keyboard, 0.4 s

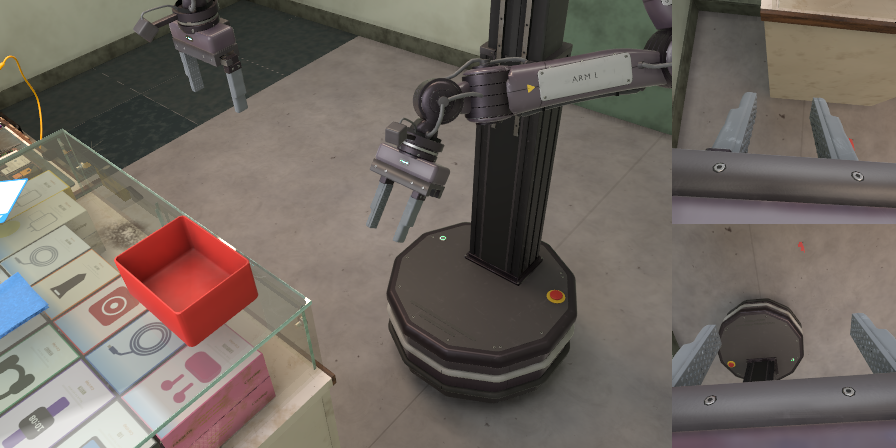R -249 491 910, 0 100 0, -72 0 70, 110. L 13 647 717, -43 78 -46, -72 0 69, 45. Camera 1552, -7 66 75, 99 10 0

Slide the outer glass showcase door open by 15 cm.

L> a64 f12 s56 k10 j10
